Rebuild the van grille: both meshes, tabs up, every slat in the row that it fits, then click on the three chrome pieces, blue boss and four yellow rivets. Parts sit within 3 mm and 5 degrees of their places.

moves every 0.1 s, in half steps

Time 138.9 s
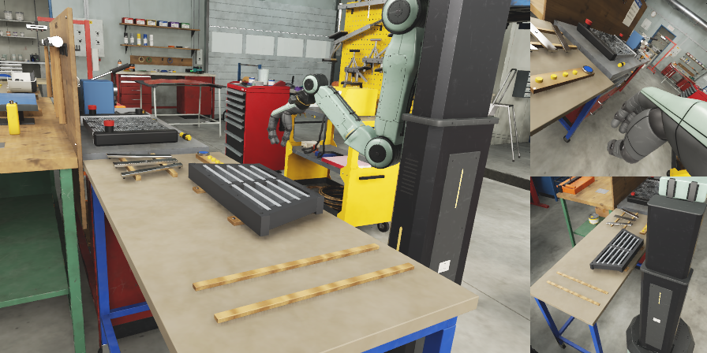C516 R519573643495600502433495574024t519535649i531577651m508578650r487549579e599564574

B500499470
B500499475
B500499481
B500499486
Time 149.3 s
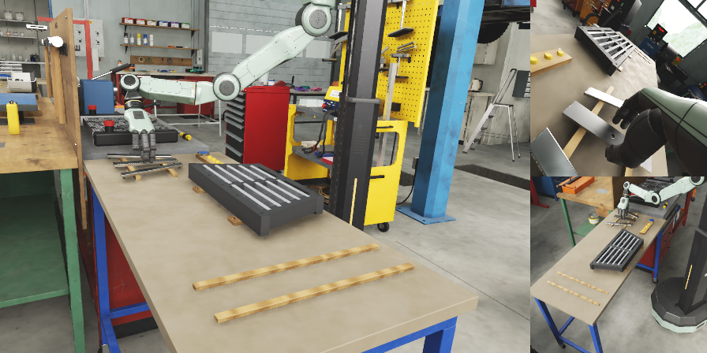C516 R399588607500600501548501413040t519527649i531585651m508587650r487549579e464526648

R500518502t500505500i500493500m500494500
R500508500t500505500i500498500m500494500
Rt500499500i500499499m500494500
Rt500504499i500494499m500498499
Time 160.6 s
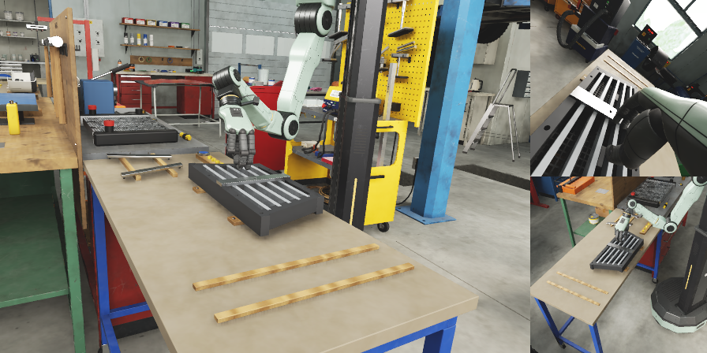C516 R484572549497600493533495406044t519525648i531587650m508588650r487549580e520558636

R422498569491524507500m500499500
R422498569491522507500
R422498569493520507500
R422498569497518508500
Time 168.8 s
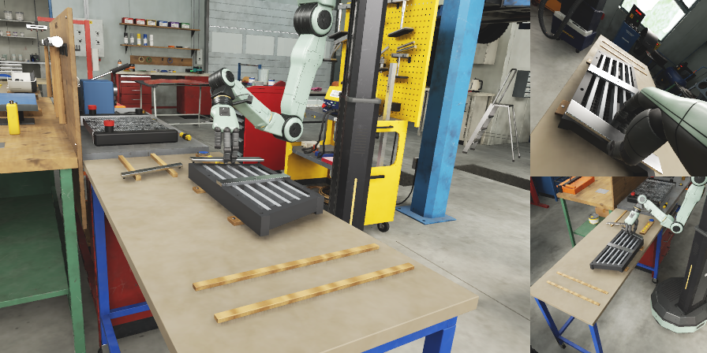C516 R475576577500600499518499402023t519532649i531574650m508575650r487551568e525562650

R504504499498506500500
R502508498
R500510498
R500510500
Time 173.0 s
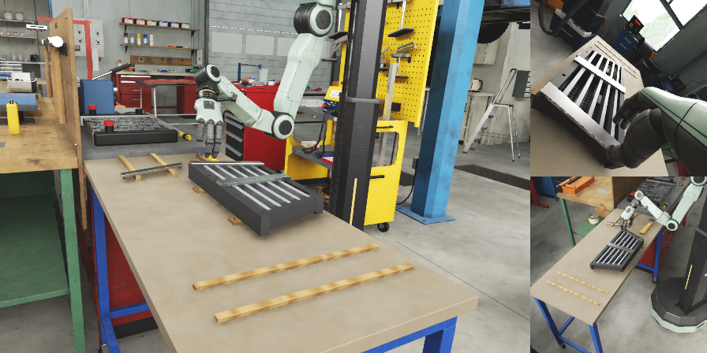C516 R458571573491599490526492404044t519525649i531587650m508588650r487548579e514559645

R407496473496478514500
R405502489500474510500
R404508503505470507500
R415518513508472501500
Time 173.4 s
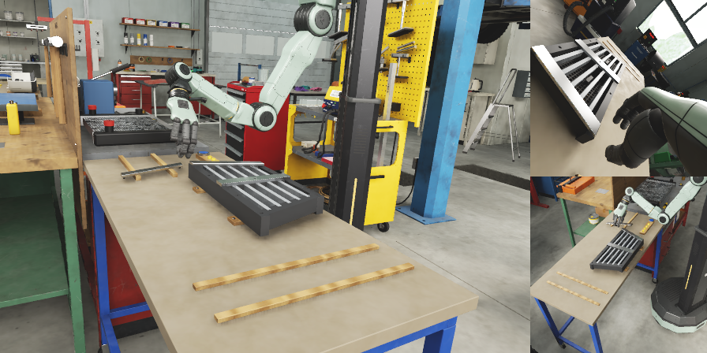C516 R439571569486598487543494410043t519525649i531587650m508587650r487548579e496549638

R426524521511474498500
R437526526511476498500
R443524529509480495500
R448524532509480493500
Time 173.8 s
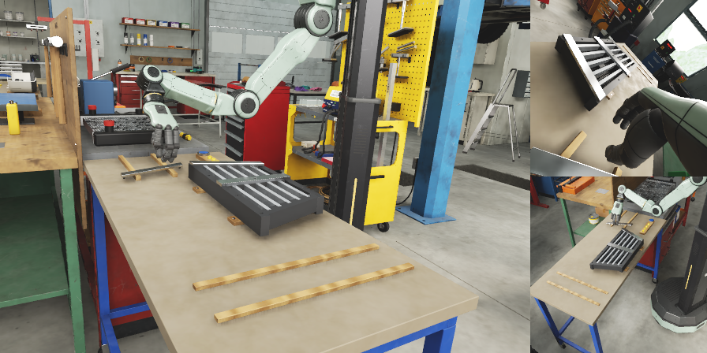C516 R422577575492599493561499421043t519525649i531587650m508587650r487548579e480538635

R454522531509482493500
R461520526509484493500
R468518525507486493500
R474514520505490495500
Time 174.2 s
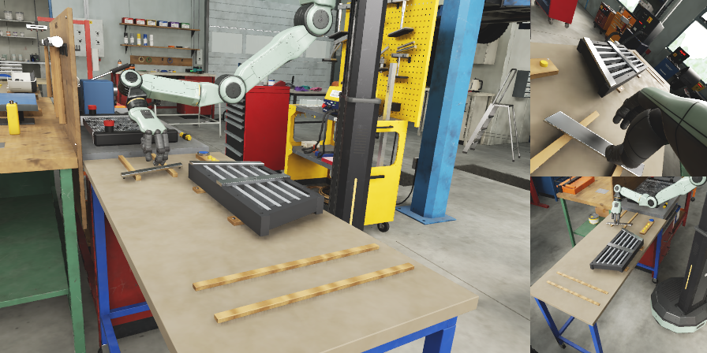C516 R413582582499600498571499430043t519525649i531587650m508587650r487548579e468525633

R483510516505492497500
hold
R498500502
hold
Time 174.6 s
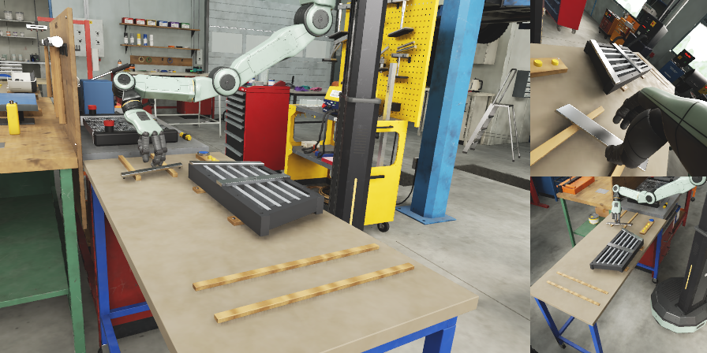C516 R411583584500600500574500433043t519525649i531587650m508587650r487548579e464520632

hold
R500522502t500503500i500498500m500497500
R498540502t500505500i500495500m500494500
R498534502t500505500
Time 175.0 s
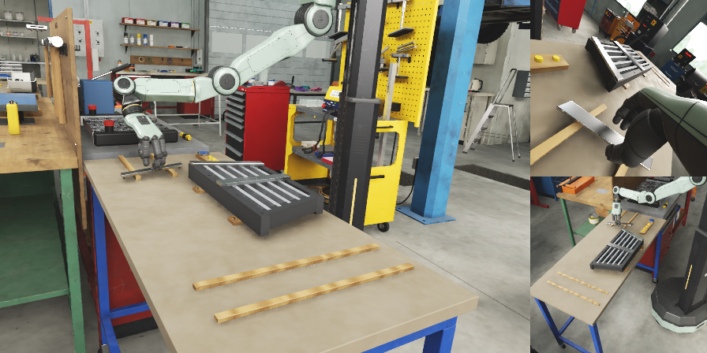C516 R410588584500600500574500433039t519527649i531585650m508584650r487548579e463519632

R498518500t500505500i500495500m500494500
R500506500t500505500i500495500m500494500
Rt500505500m500494500
Rt500505499i500495500m500494499
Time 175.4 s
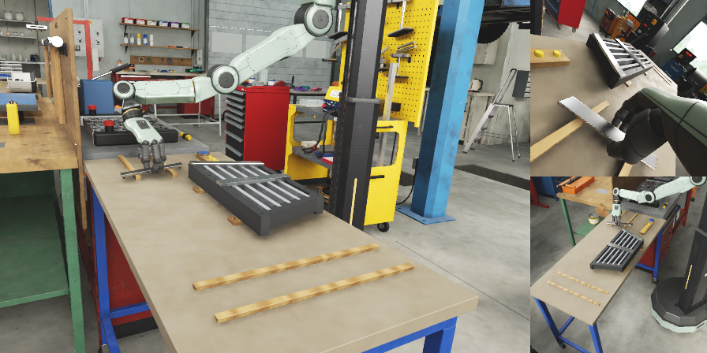C516 R410590584500600500574500432027t519533649i531579650m508578651r487548579e463518632

Rt500500499i500495500m500499499
Ri500498500
Rt501508498i500499499m500496498r500500499
Rt501516497i499497499m500493498r500500497
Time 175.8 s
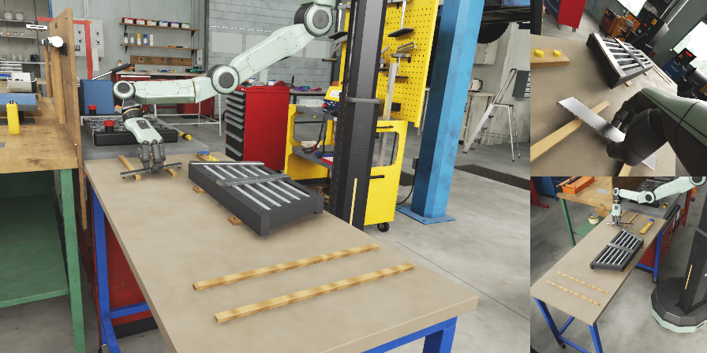C516 R410590584500600500574500432026t519532648i531577650m508577650r487549579e463518632

Rt502520495i499494498m500491497r500500496
R500494500t501517496i499493498m500490497
R500484500i499492498r500500497
R500466498r500500497
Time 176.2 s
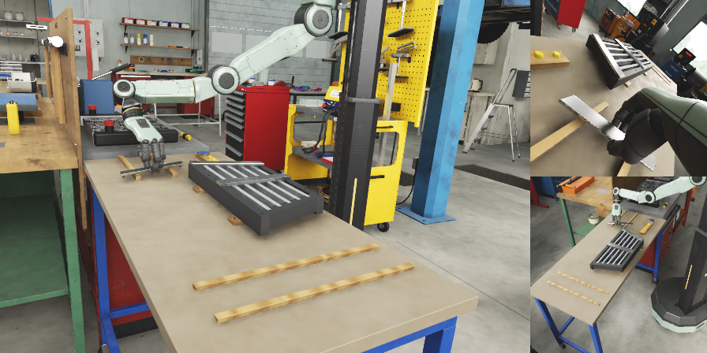C516 R410588584500600500574500432024t520534648i531577650m509576650r487549575e463519632

R505450493r500500497
R520446467r500501497
R536448439r500501497
R545452422
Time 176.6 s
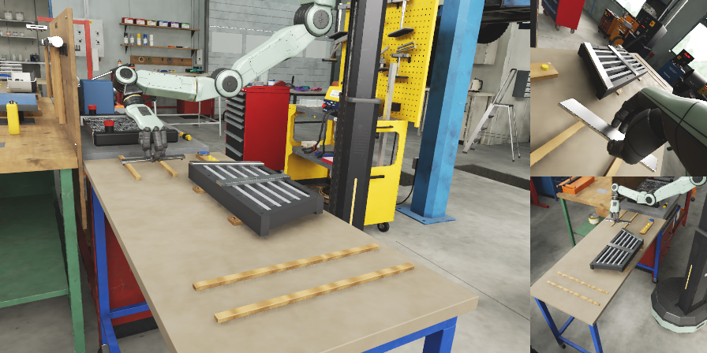C516 R414577577500600500574500432023t520534649i530577650m509576650r487549571e467522629

R550458417r500501497
R554466417
R556474418
R560484418m499490496r499502499
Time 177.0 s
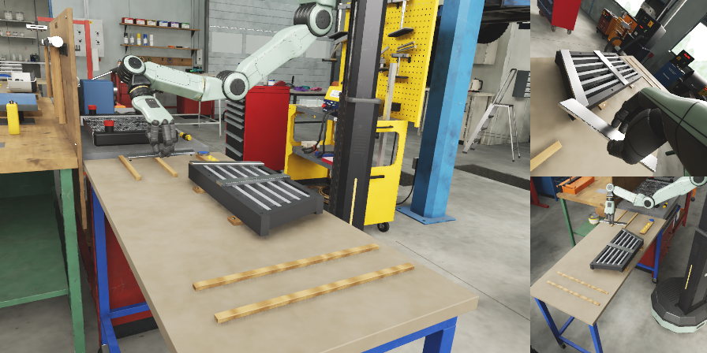C516 R426569558500600500574500432023t520534649i530577650m509576650r487550568e472523619

R564492419
R566496417
R567496422
R571498424
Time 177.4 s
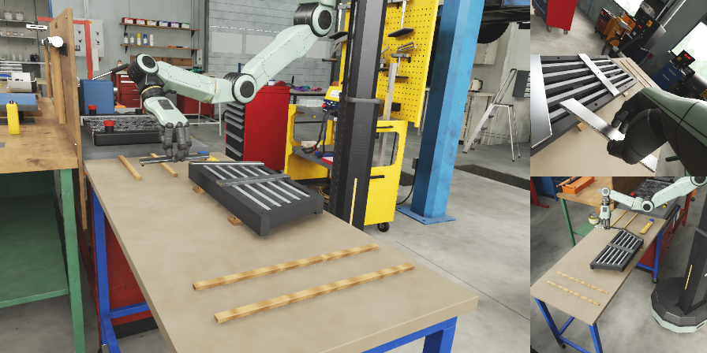C516 R440568540500600500574500432023t520534649i530577650m508576650r486552567e480524611

R575498427
R578500429
R579500434
R581500436
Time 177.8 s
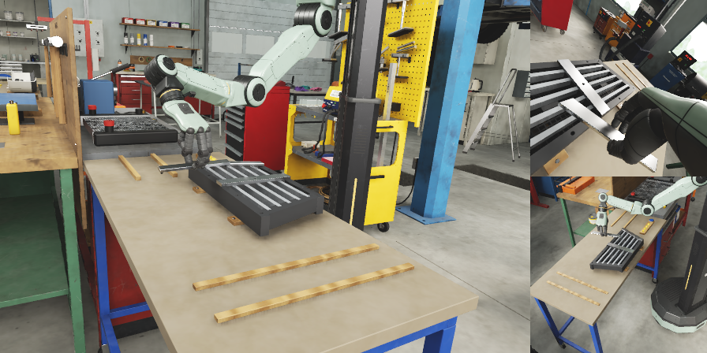C516 R458568524500600501574500432023t520534649i530577650m508576650r486552567e488525603

R583500438
R584500441
R586500443
R590502446
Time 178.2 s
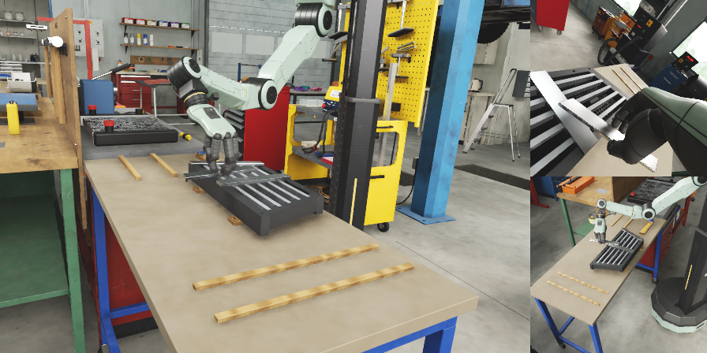C516 R476568510500600501574500432023t520534649i530577650m508576650r486552567e498526597

R591506448
R592508454
R594510456
R594512458
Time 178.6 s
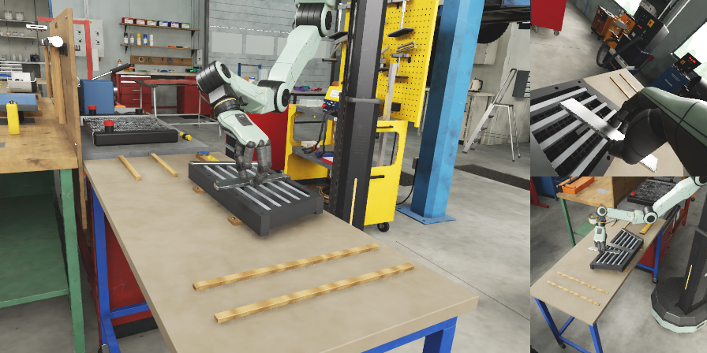C516 R497570499500600500574500432023t520534649i530577650m508576650r486552567e508528592

R593512462
R584512469
R569512475
R545516485
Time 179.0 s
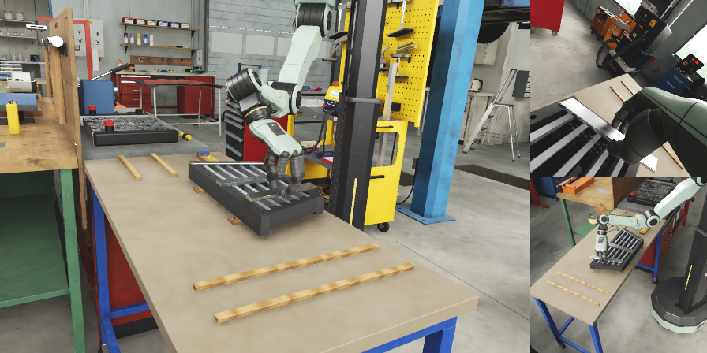C516 R516573492500600500574500432023t520534649i530577650m508576650r486552567e517528589

R526518492
R511512498
hold
hold
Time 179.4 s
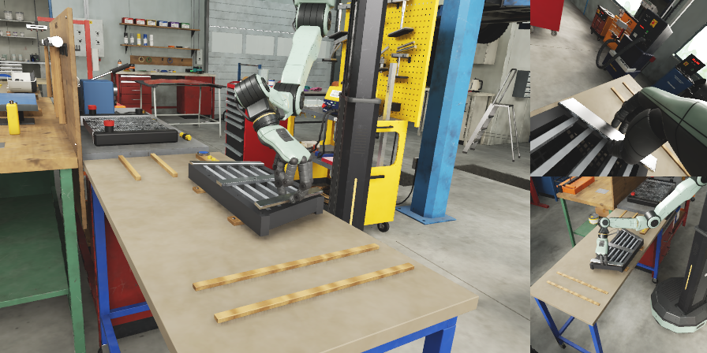C516 R519576491500600500574500432023t520534649i530577650m508576650r486552567e519529589

hold
R500500500
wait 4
R500498500498500498500
R500496502495498493500
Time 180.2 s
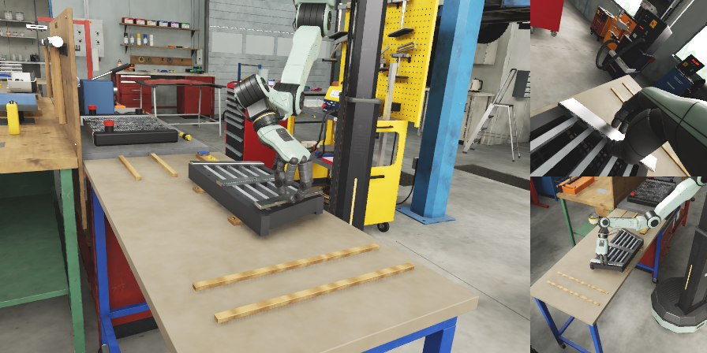C516 R519575491501600500574499433023t520534649i530577650m508576650r486552567e519529589

R500500502495496493500i500494498m499489495
R500506502497498495500
R500510500
R500512500
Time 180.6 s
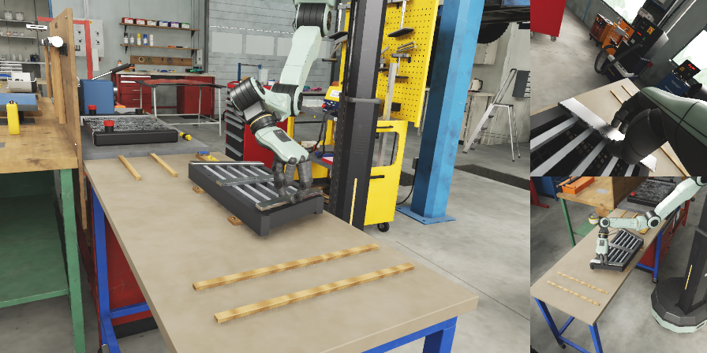C516 R519576491505600497575494434023t520534649i531576649m508576650r486552567e518530590

R502510500
hold
R500502502
hold
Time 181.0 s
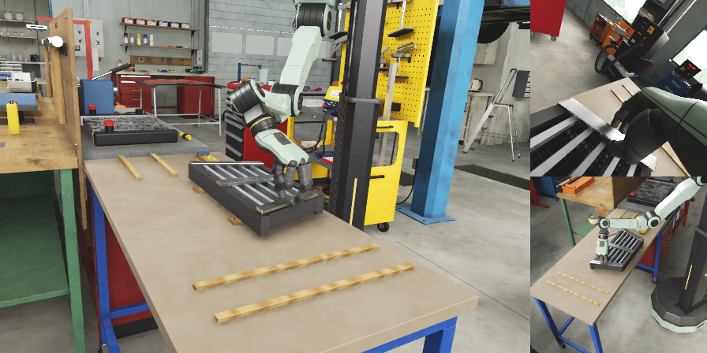C516 R520578491505600497575494434023t519534649i531576649m508576650r486552567e518530590

hold
Rt501510498i499497499m500494497
R500498502t500502500i500499500m500499500
Rt500499500i500501500m500501500
R500498500
Rt500499500i500501500
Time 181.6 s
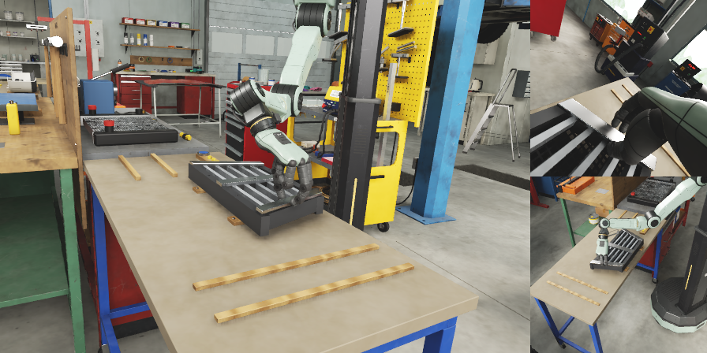C516 R520578491505600497575495434027t519532649i531578650m508578650r486552567e518530590

R500496500i500501500m500501500
R500482502t500496500i500504500m500504500
R500470502i500505500m500507499r500498505
R500478500m500505499r500499506
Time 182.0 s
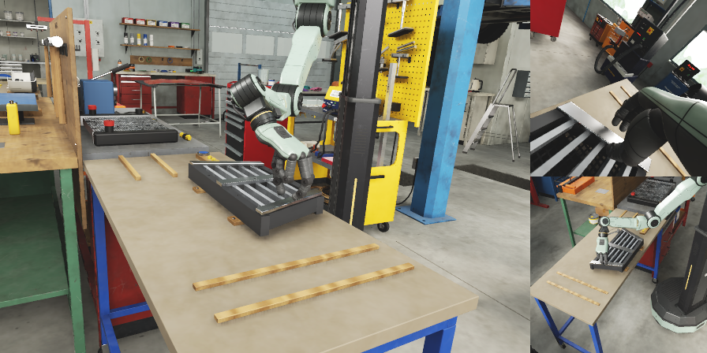C516 R520573491504600497575494434035t519528649i531582650m508583650r486551570e518530590

R497494504502500500500t501499500r500499506
R487502520503498505500r501499506
R474504534505500509500r501498505
R481506527505500507500r501498505
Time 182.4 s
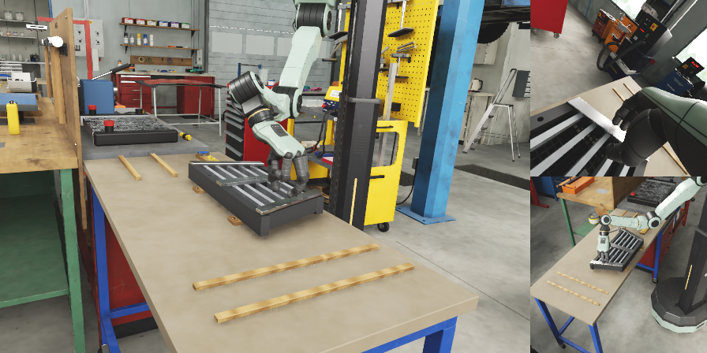C516 R516574496500600499575499434037t520528649i531583650m508584649r487549578e518532592

R494506511t500501500
R502510500
R502516498
R500518500
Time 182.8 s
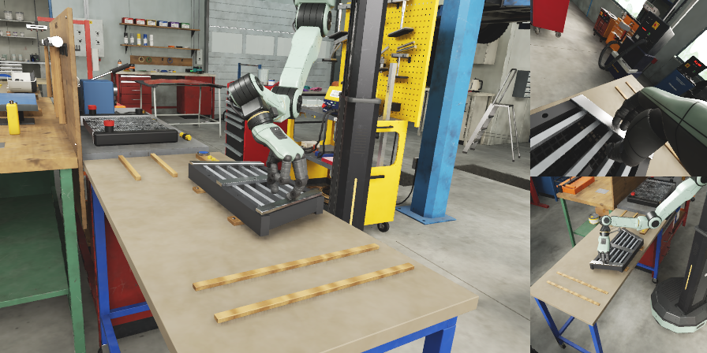C516 R516576496500600500575500434035t520529649i531582649m508584649r487548580e518532592

R498524502m500500501
R498532502i500502501
R498538502
R498540502i500503502
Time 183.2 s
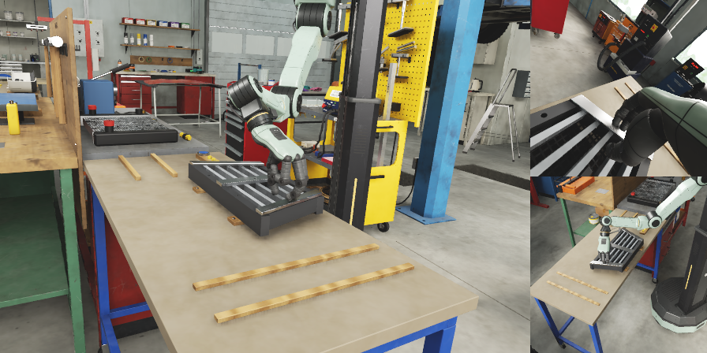C516 R516576496502600498575497434034t520529649i531581649m508582649r487548580e517532592

R495538503i500504502m500502502
Ri500505503m500503502
Ri500506502m500503502
R495534503
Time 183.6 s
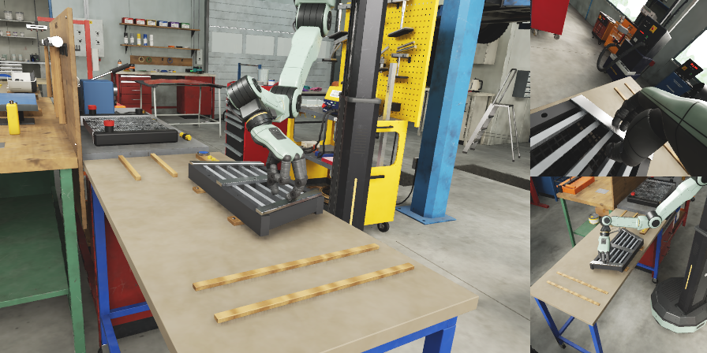C516 R516576496502600498575497434034t520529649i531581650m508583650r487548580e517532592

R496518501i500507502m500503502
R498500502
R500490500m500502501
R502482500m500501500
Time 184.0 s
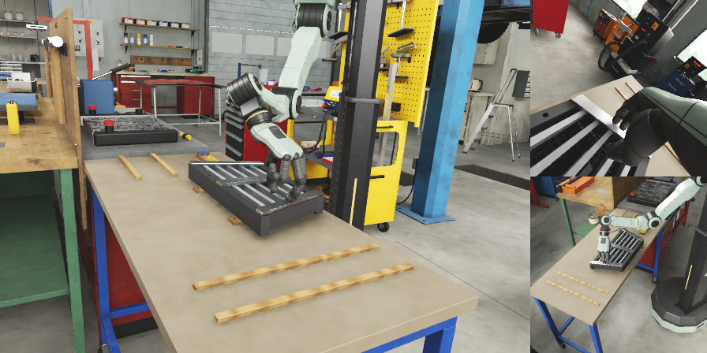C516 R515575496501600500575500434039t520529649i531588652m508586651r487548580e517532592

R502474500i500497499m500500499
R502474502m500498499
R500484500i500497499
hold
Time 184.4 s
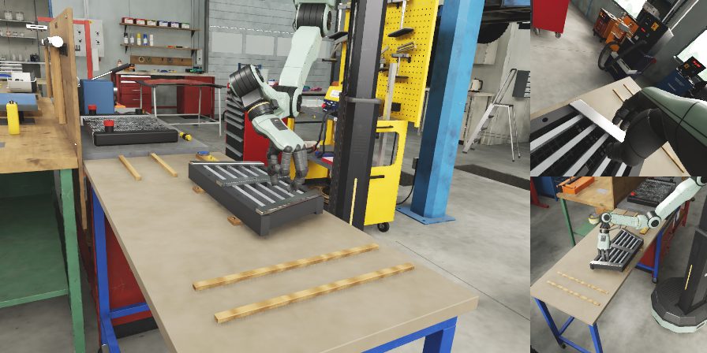C516 R516570496500600500575500434037t520529649i531585651m508584650r487548580e517531592

hold
hold
hold
Rt499495501i499505501m500495497
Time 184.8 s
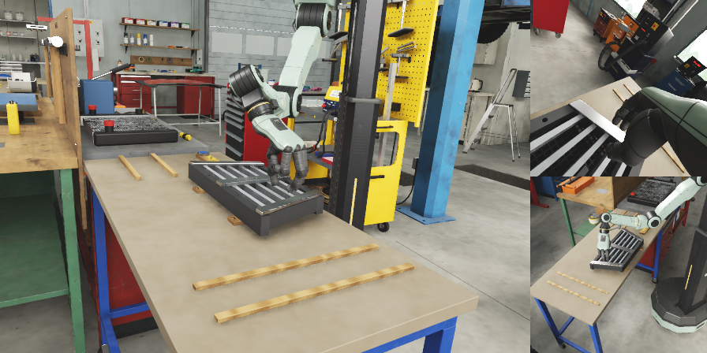C516 R516570496500600500575500434037t520529649i531584650m508584650r487548580e517531591

Rt499483502i496519502m498480483
Rt500469501i495532501m499472464
Rt501465498i492532497m500478454
Rt501475496i493521495m502490460
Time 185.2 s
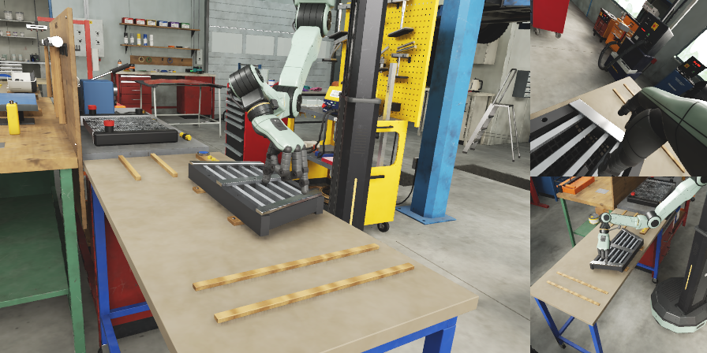C516 R516570496500600500575500434073t520494650i524618651m507554606r487548580e517531591

Ri494509497m501496481
Rm500497492
Rm500499496
hold
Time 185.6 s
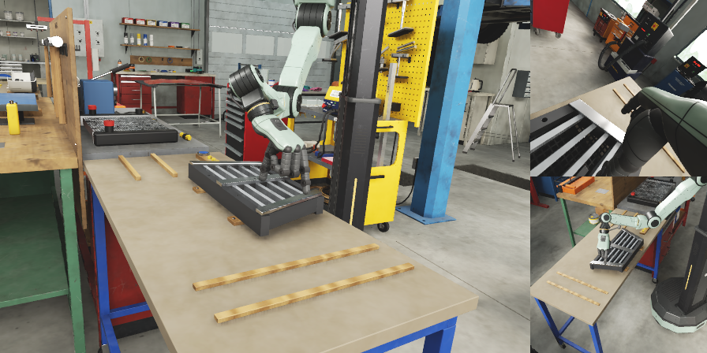C516 R516570496500600500575500434082t520487647i519625648m508552591r487548580e517531591

R499500504t500507501i500493501
R494498513500504500500t500510502i500489502
R487498528500510500500t500512501i500488501
R478500547500516500500t500512500i500490500
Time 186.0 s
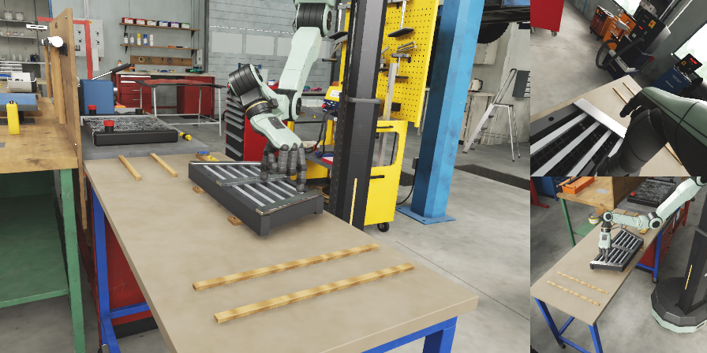C516 R514570501500600500572500430064t520499649i519613650m508552590r487548580e517534594

R469498564500520500500t500511500i500490500
R463498579500524500500t500510500i500490500
R459498589500528500500t500510500i500489500
R457498592502530500500t500509500i500495500
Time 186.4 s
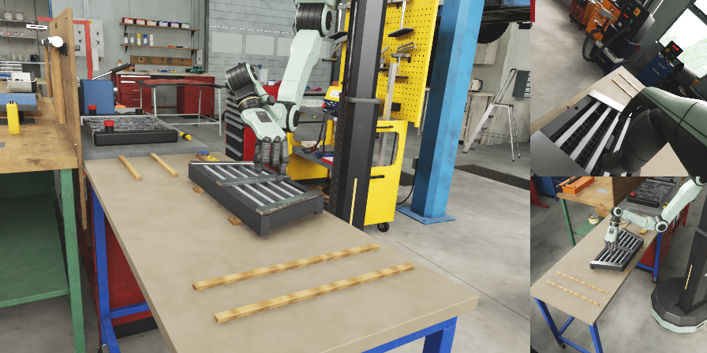C516 R505569519500600499556499417045t520512649i520599650m508552590r487548580e518546610

R457500592502530500500t500503500i500495500
R457500594502530500500t500503500i500497500
R457500594502530500500t500501500i500496500m500500499
R455500594502530498500t500508499i501492499m500500497r500500497
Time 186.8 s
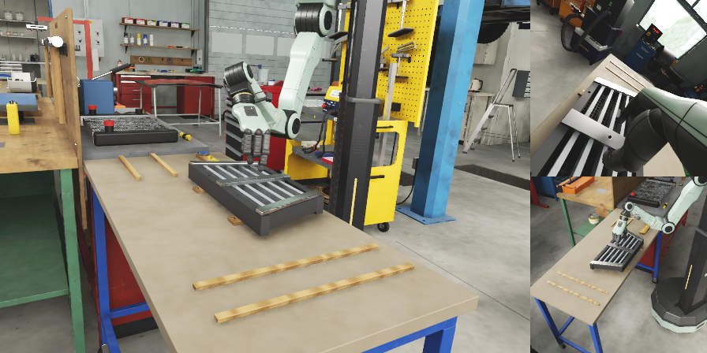C516 R496569539500600499535499406039t520516649i520595650m508552590r487548580e520555627

R455502592502530498500t500501500i500499500m500500499r499500500
R455502592502530500500i500502500m500500501r500500501
R457502592502530500500
R457502592502530500500
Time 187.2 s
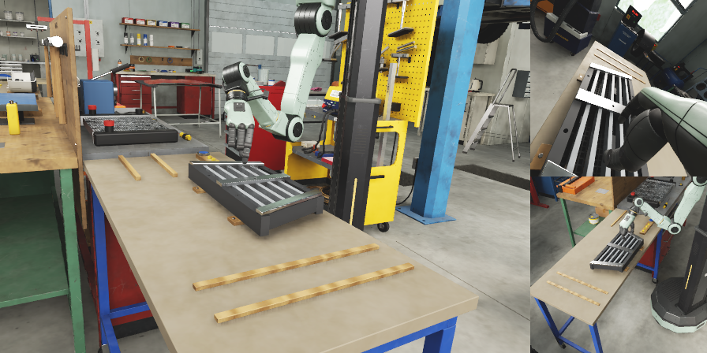C516 R486569560500600499513499401038t520517649i520595650m508552590r487548580e524560641

R455502594502530500500
R455504594502530500500
R455504594504530501500
R455504592504530501500
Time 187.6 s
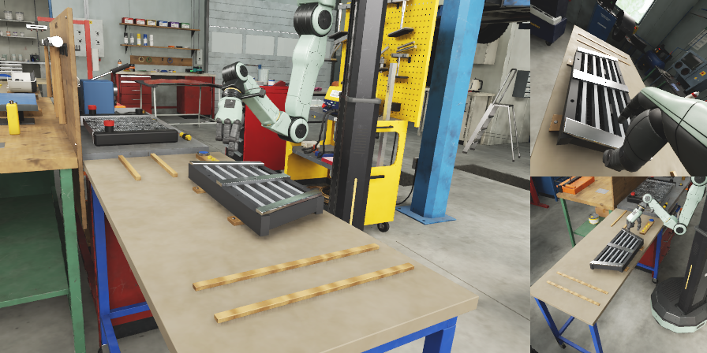C516 R478570578500600499492499400038t520517649i520596650m508552590r487548580e530563652

R455504592502530500500
R455506592502530500500
R455508594502530500500
R455514594502530500500
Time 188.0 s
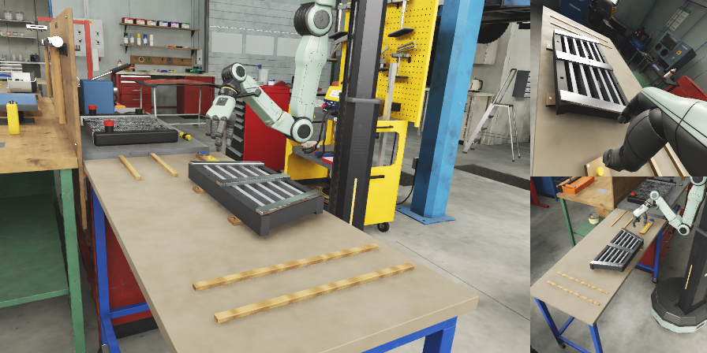C516 R467571602500600498467499406038t520517649i520596650m508552590r487548580e536564659

R455518592504530501500
R457522592504528501500
R455522592502528502500
R455524590502530500500
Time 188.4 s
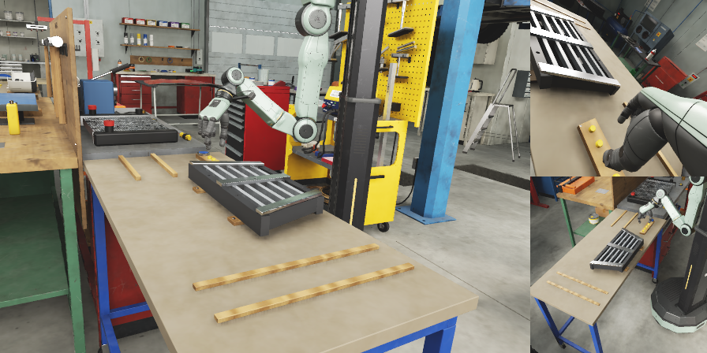C516 R458575622500600498447499415038t520517649i520596650m508552590r487548580e541564662

R455524590504530501500
R455524592504530501500
R457526590502530500500
R461522579502526502500
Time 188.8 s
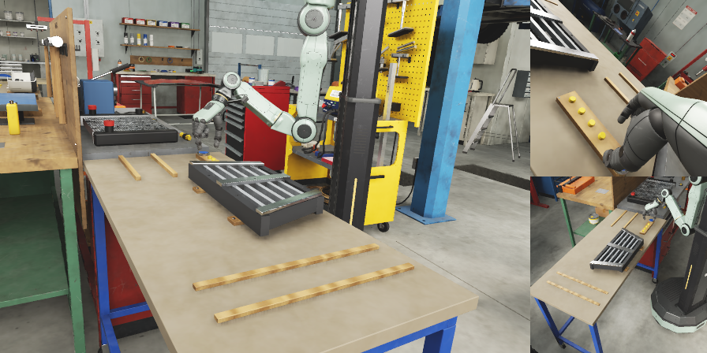C516 R449580642500600499429499430038t520517649i520596650m508552590r487548580e542564662

R467520566502520500500
R474514547502514500500
R483510530504510501500
R492504515
